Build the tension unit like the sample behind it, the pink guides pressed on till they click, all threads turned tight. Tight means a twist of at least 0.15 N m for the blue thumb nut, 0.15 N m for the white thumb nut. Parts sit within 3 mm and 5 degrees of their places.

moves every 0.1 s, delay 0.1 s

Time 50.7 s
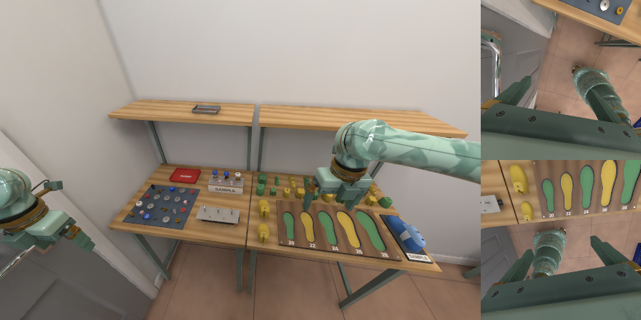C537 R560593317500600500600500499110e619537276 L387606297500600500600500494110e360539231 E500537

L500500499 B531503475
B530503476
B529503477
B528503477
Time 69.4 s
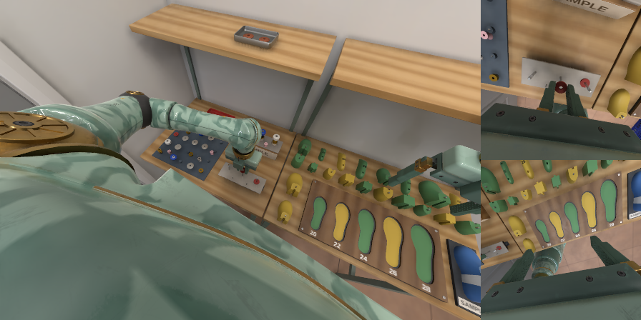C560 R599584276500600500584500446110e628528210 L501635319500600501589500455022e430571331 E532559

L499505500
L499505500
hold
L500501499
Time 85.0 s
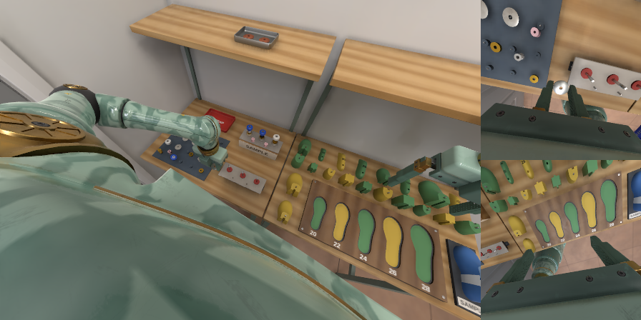C560 R600585277500600500584500446110e628529210 L478637323500600500590500456030e408563325 E532559

L551484485
L551484485
L551485485
L549488485
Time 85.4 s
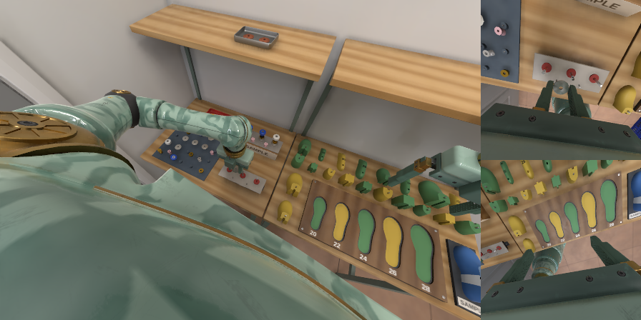C560 R600585277500600500584500446110e628529210 L500631317500600500590500456030e429570331 E532559

L543498487
L535507489
L521513493
L509513497
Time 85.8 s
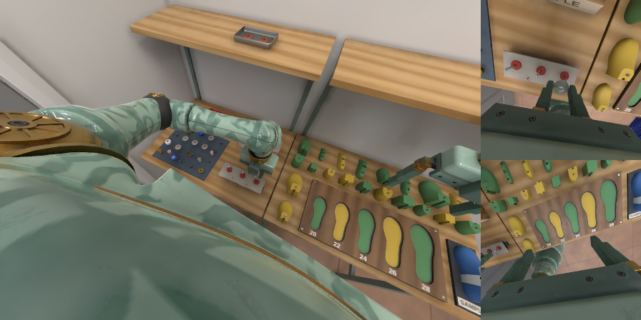C560 R599585277500600500584500446110e627529210 L515632313499600500590501456030e445574331 E532559

L501509499
hold
hold
hold
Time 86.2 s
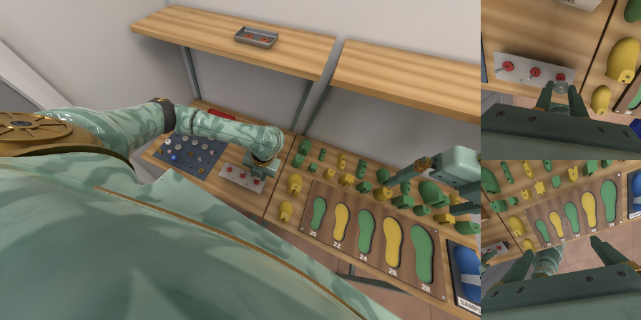C560 R600585277500600500584500446110e628529210 L515635312500600500590500456030e445575330 E532559

hold
L499502499
L499504499
L500505499
L500505500
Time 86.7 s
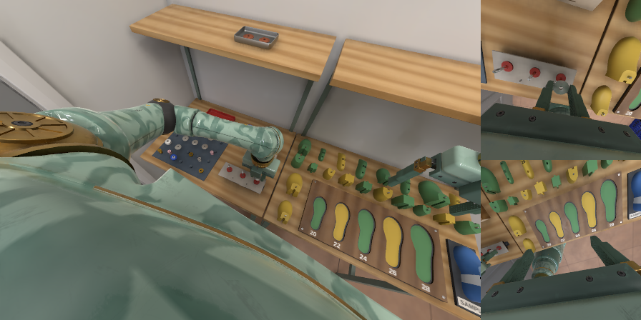C560 R600585277500600500584500446110e628529210 L515636312500600500590500456030e445576330 E532559

L500505500
L499504500
hold
hold
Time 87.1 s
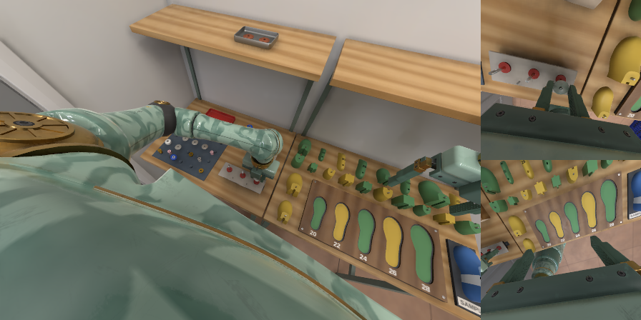C560 R600585277500600500584500446110e628529210 L515638312500600500590500456030e445577329 E532559

hold
L500514500
L500526500
L500523500
L500511500
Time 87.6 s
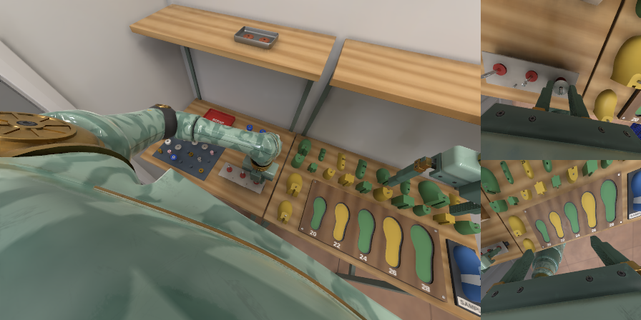C560 R600585277500600500584500446110e628529210 L515645312499600500590500456030e445580327 E532559

L500503500
L500501500500500500510
L500501500500500500508
hold
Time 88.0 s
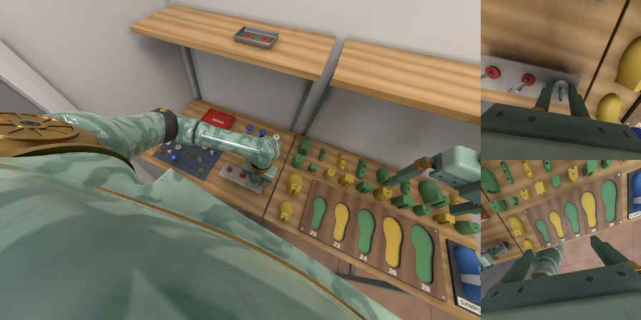C560 R600585277500600500584500446110e628529210 L515646312500600500590500456040e445581326 E532559

hold
hold
hold
L500490500
L499480500
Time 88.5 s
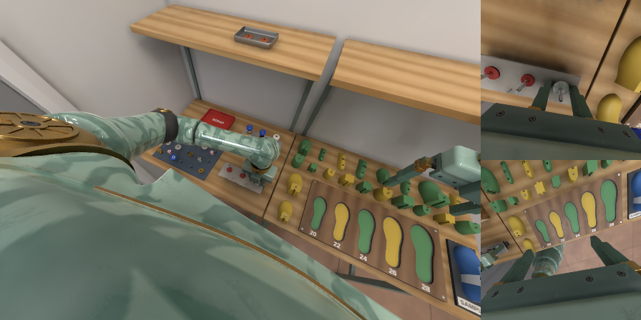C560 R600585277500600500584500446110e628529210 L515646312500600500590500456038e445580327 E532559

L496469503
L490466506500500500504
L478478517
L467494527
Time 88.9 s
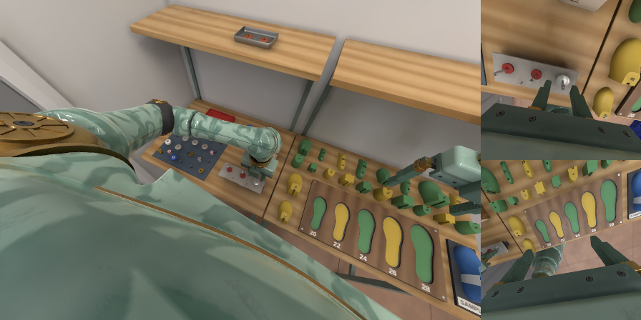C560 R600585277500600500584500446110e627529210 L513635314500600500590500456041e443575330 E532559

L460504532
L459506532
L459506532
L460506532
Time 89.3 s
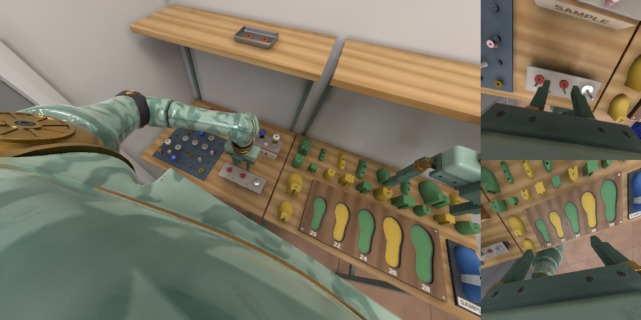C560 R600585277500600500584500446110e628529210 L496635327500600500590500456042e422568330 E532559

L460506533
L459506533
L459506532
L459506532
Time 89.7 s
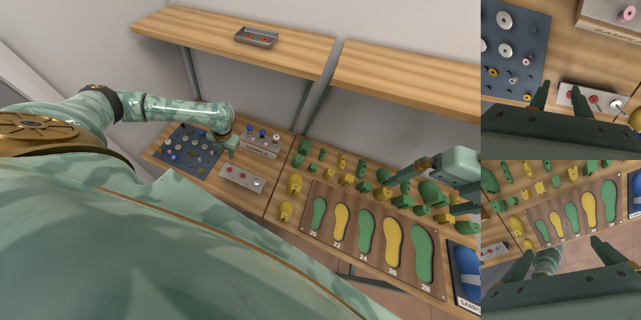C560 R600585277500600500584500446110e628529210 L481638340500600500590500456042e412563327 E532559

L460507532
L462508531501501501500
L467510527
L473512521
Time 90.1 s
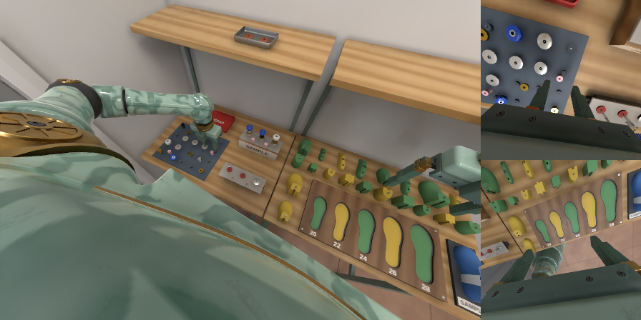C560 R600585277500600500584500446110e628529210 L463641355500600500589501455042e403558324 E532559

L483512513
L491511507
L497507502
hold
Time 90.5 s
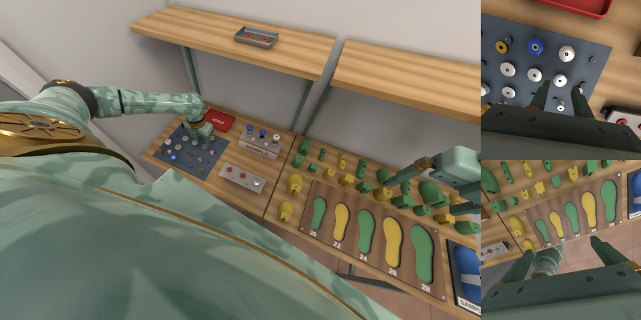C560 R600585277500600500584500446110e628529210 L457646360500600500589501455042e403558323 E532559

hold
hold
L500505500
L500511500
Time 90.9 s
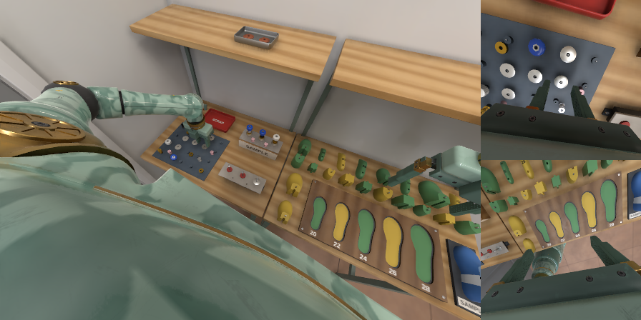C560 R600585277500600500584500446110e628529210 L456647360499600501589501455042e403559323 E532559

L500514499
L500512499
L500508500
L500504500
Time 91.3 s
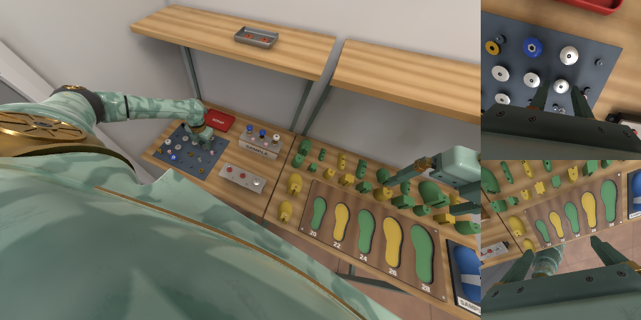C560 R600585277500600500584500446110e628529210 L456652360499600501589501455042e404561323 E532559

L500502500
hold
hold
L500499499500500500481
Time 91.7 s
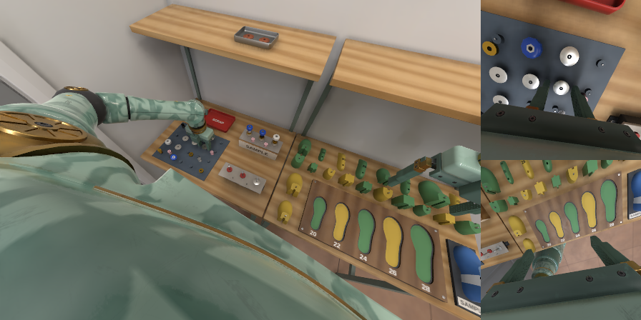C560 R600585277500600500584500446110e628529210 L456653360499600501589501455042e405562323 E532559

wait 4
L500500500500500500490
hold
hold
L501491499
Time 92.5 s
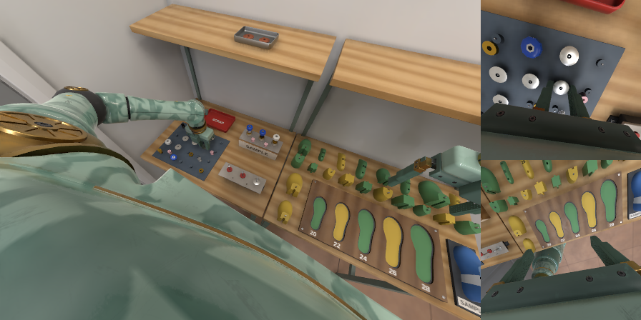C560 R600585277500600500584500446110e628529210 L456653359499600500589501455030e405562323 E532559

L505483496
L515479486
L525481476
L532483470
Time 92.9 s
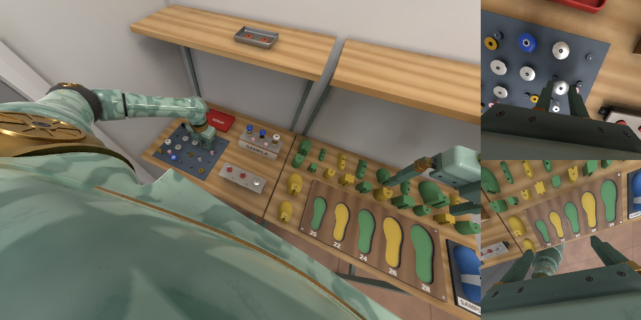C560 R600585277500600500584500446110e628529210 L462646354499600501589501455030e404560324 E532559

L536484467
L537485467
L537485467
L537485466
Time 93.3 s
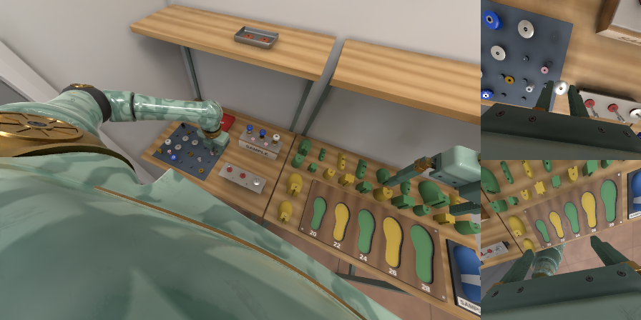C560 R600585277500600500584500446110e628529210 L477639341499600501589501455030e410563326 E532559

L537485466499500499500
L537486466
L536487468
L532491471
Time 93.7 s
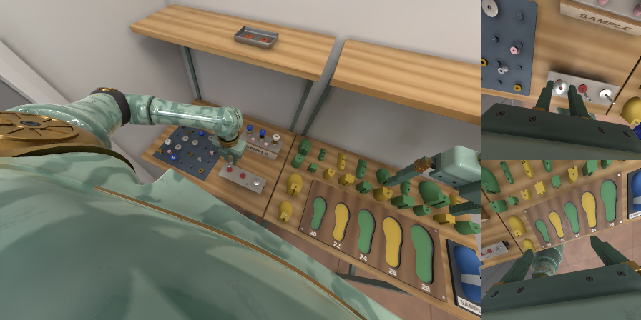C560 R600585277500600500584500446110e628529210 L491634328500600500589500455030e418567329 E532559

L526497476
L517503484
L509508491
hold
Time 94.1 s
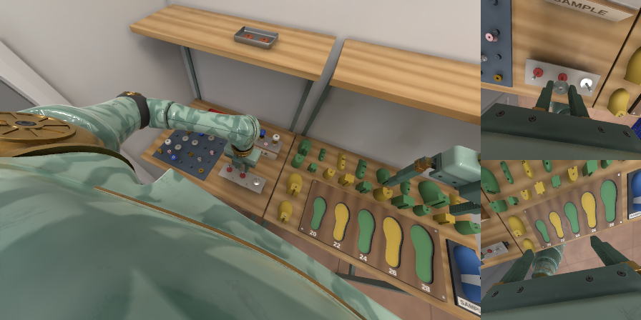C560 R599585277500600500584500446110e627529210 L501634319500600500589500455030e430572330 E532559

L501502499
L500500500
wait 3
L500501500
L500503499
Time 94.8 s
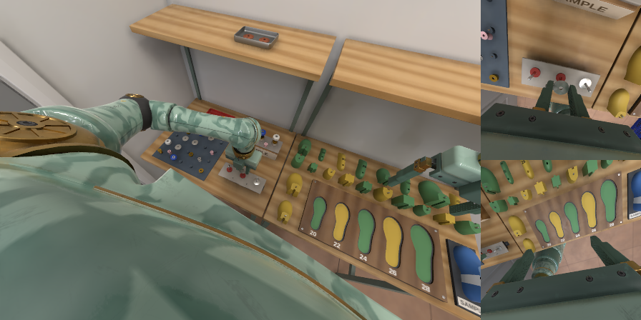C560 R600585277500600500584500446110e628529210 L501635319500600500589500455030e430572330 E532559

L499504499
L499505500
L500505500
L500505499
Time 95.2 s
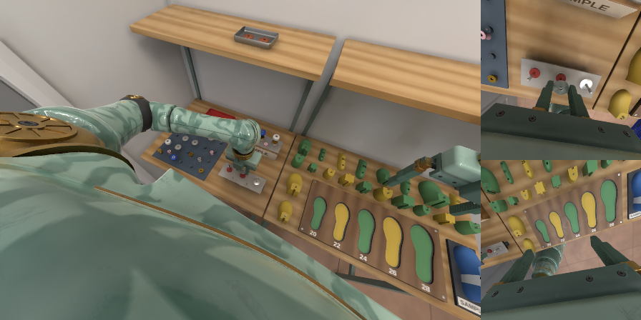C560 R600585277500600500584500446110e628529210 L501637319500600500589500455030e430573329 E532559

L500503499
hold
hold
hold
L500514500
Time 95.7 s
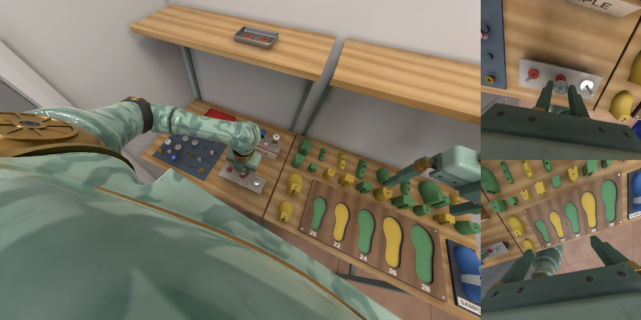C560 R600585277500600500584500446110e628529210 L501638319500600500589500455030e430574329 E532559

L499526500
L499523500
L500512500
hold
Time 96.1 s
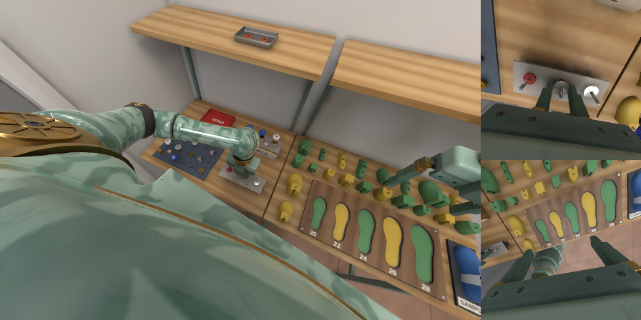C560 R600585277500600500584500446110e628529210 L501646319500600500589500455030e430577327 E532559

L500500499500500500510
L500500500500500500508
L500500500
hold
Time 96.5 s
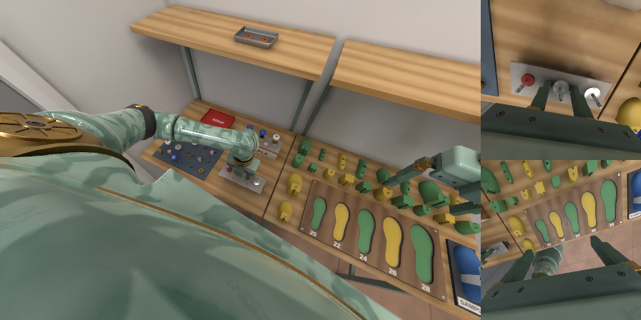C560 R600585277500600500584500446110e628529210 L501646319500600500589500455038e430577327 E532559

hold
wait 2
L500490500
L499480500
L497470504
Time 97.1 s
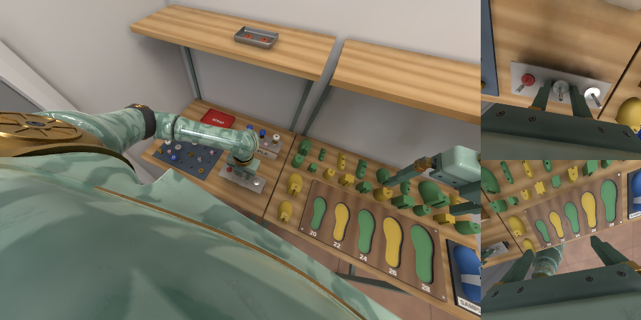C560 R600585277500600500584500446110e628529210 L501644319500600500589500455038e430575328 E532559

L493467509500500500504
L484479522
L475497534
L470507541
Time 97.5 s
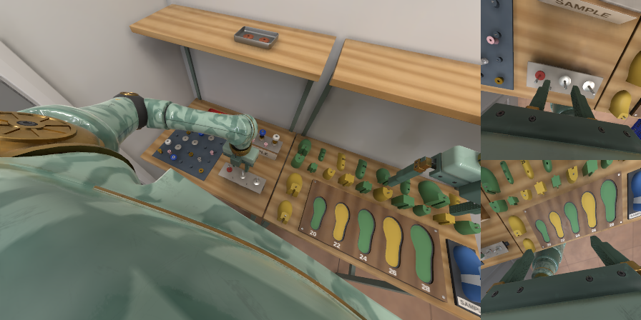C560 R599585277500600500584500446110e627529210 L496634326500600500589500455042e423569330 E532559

L469509542
L470509542
L470509542
L470509541
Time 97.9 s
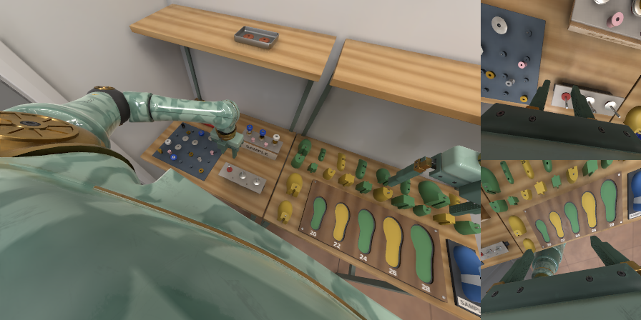C560 R600585277500600500584500446110e628529210 L484638343500600500589500455042e415564328 E532559

L470510541
L470509541
L471509540
L474509536
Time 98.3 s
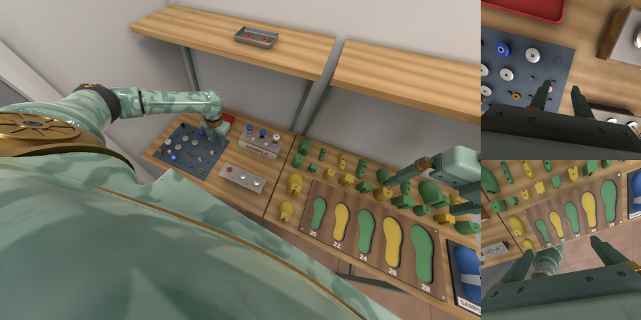C560 R600585277500600500584500446110e628529210 L473642358500600499589500455042e412563327 E532559

L479509529
L486508520
L492507512
L496504505501500501500
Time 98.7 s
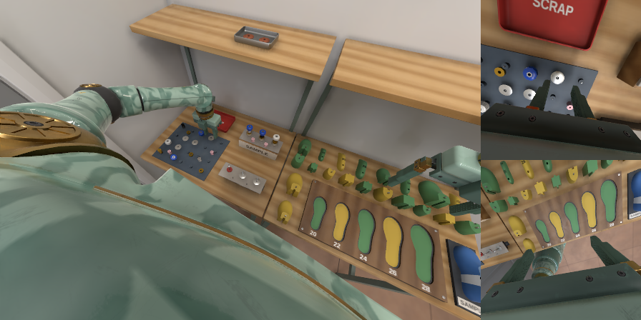C560 R600585277500600500584500446110e628529210 L464645371500600499589499455042e413564327 E532559

hold
hold
hold
L500505500
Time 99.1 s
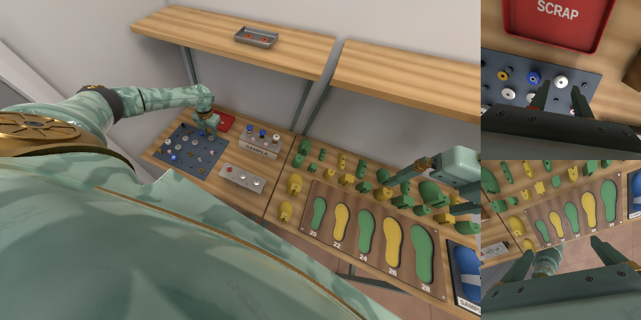C560 R600585277500600500584500446110e628529210 L463647372499600500589501455042e413564328 E532559

L500511500
L500514499
L500512499
L499508500
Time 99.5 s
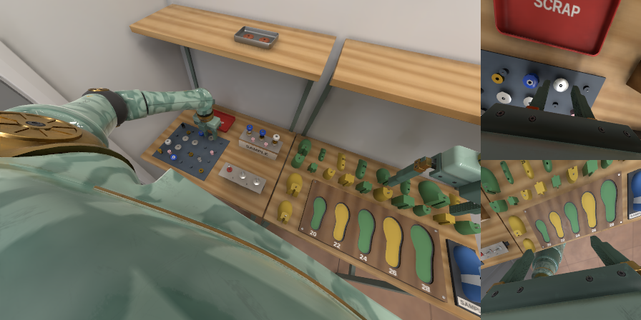C560 R600585277500600500584500446110e628529210 L463651372499600500589501455042e415566327 E532559

L500504500
hold
hold
L500500499500499500481
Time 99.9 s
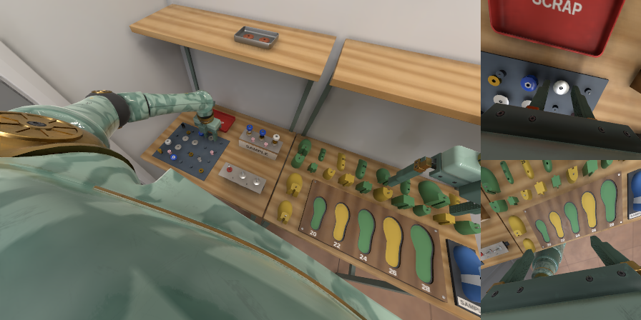C560 R600585277500600500584500446110e628529210 L463653373499600500589501455042e416567327 E532559

hold
hold
hold
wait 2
L501491498500500500490
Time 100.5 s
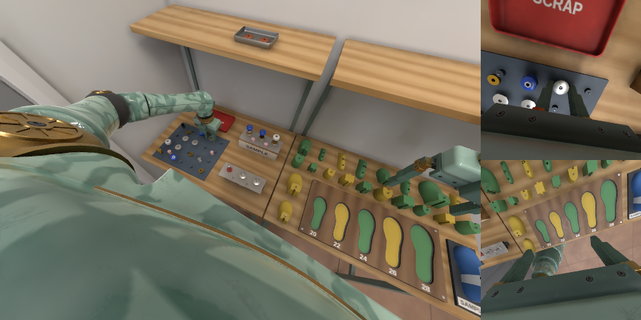C560 R600585277500600500584500446110e628529210 L463653372499600500590501456030e416567327 E532559

L503483494
L509479482
L516481468
L521483459
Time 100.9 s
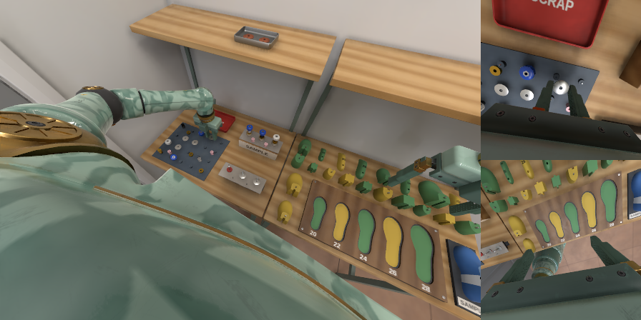C560 R600585277500600500584500446110e628529210 L466646367499600501590501456030e413565327 E532559

L523485455
L524486454
L524486454
L524485454
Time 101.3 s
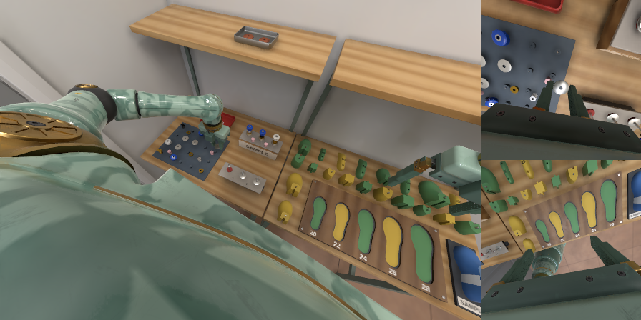C560 R600585277500600500584500446110e628529210 L476639347499600501590501456030e410563326 E532559

L523486456
L521488460
L518492466
L513496476
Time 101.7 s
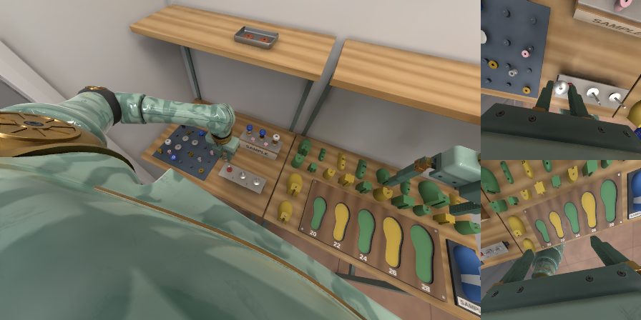C560 R600585277500600500584500446110e628529210 L484635332499600501590501456030e413565327 E532559

L508500484
L504501493
hold
L500500500500500499500
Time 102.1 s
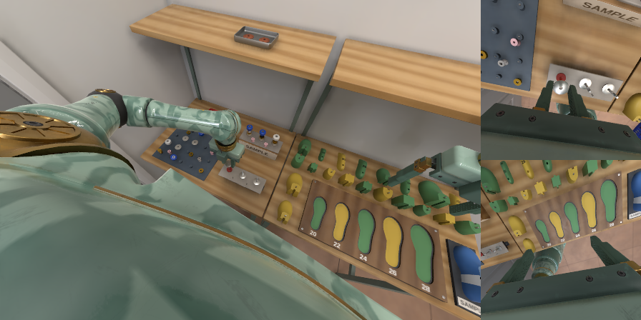C560 R600585277500600500584500446110e628529210 L487634326499600500590501456030e416567328 E532559

hold
hold
hold
L499502499
L499504499
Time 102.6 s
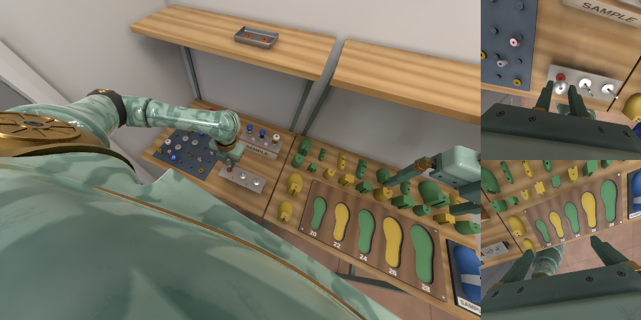C560 R600585277500600500584500446110e628529210 L487635326500600500590500456030e416567327 E532559

L500505499
L500505500
L500505500
L500505500
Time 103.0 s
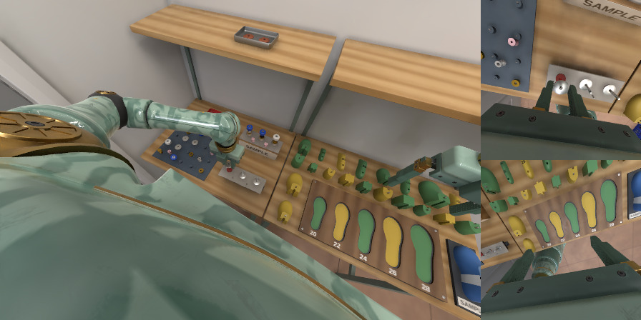C560 R600585277500600500584500446110e628529210 L487636326500600500590500456030e416568327 E532559

hold
hold
hold
L499514500
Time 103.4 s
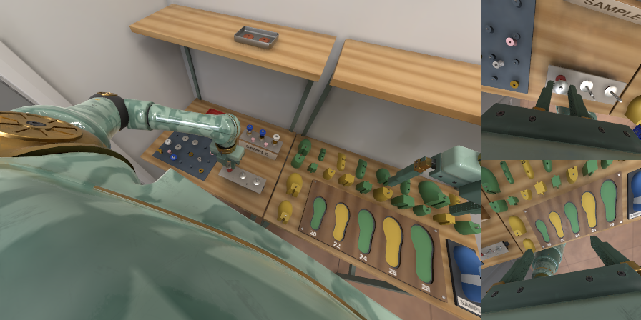C560 R600585277500600500584500446110e628529210 L487638326500600500590500456030e416568327 E532559

L499526500
L500523499
L500510500
L500503500
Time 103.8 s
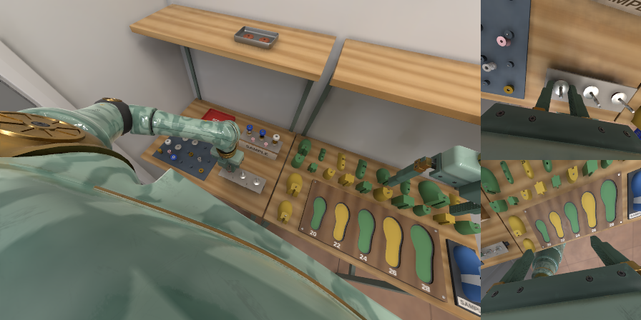C560 R600585277500600500584500446110e628529210 L487646326500600500590500456030e417572325 E532559

L500501500500500500510
L500501500500500500508
hold
hold
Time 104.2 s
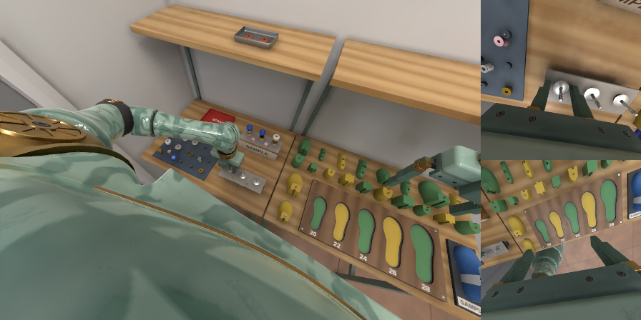C560 R600585277500600500584500446110e628529210 L487646326500600500590500456038e417572325 E532559

hold
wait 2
L500490499
L499479500
L494469504
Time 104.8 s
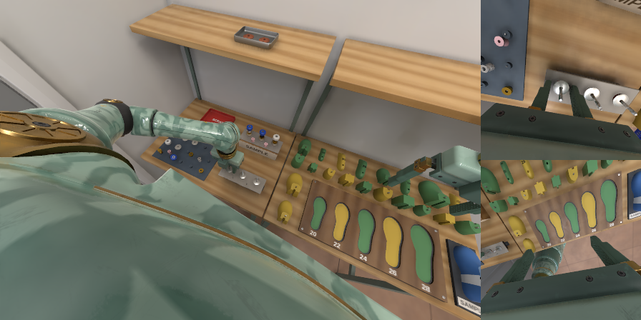C560 R600585277500600500584500446110e628529210 L487644326500600500590500456038e417570326 E532559

L488468510500500500504
L476482521
L466500531
L461510535
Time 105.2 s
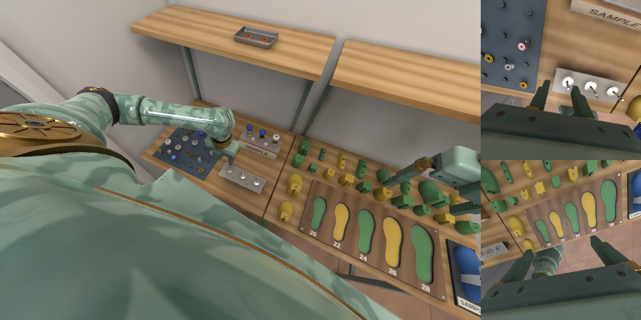C560 R600585277500600500584500446110e627529210 L482634331500600501590500456042e411564327 E532559

L460511536
L460511535
L461510536
L461511536
